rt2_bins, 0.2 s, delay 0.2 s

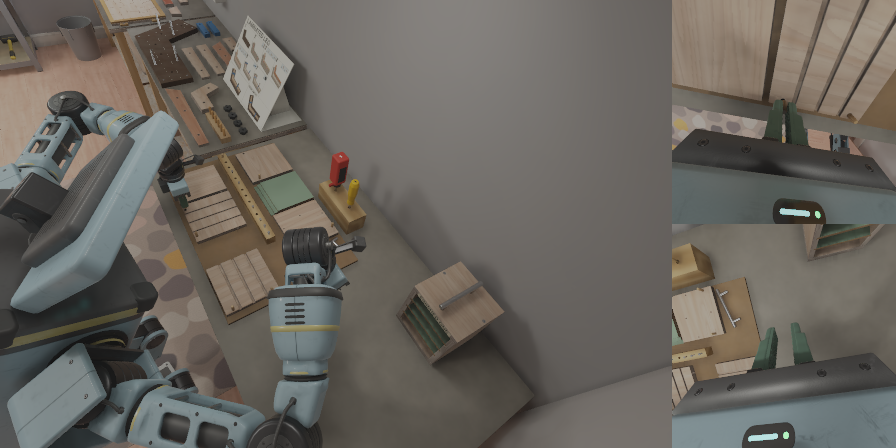R 547 -324 242, 40 -6 -92, -16 -99 0, 20. L 416 238 62, 1 0 -100, -16 -99 0, 6. Base. Camera 243 -559 944, 46 40 -79, 75 -65 11

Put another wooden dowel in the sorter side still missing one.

0 128 128 128 128 128 128 208 128 128 127 128 128 128 254 128 128 128
